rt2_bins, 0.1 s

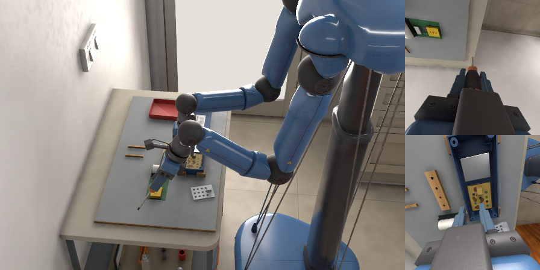R 450 -55 79, 1 0 -100, -100 8 -1, 32. L 529 262 248, 48 5 -88, 10 99 11, 33. Base. Camera 376 1392 1468, 1 -74 -67, -100 -1 0

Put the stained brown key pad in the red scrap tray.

0 123 123 125 128 128 128 169 128 128 128 128 128 128 255 128 128 128
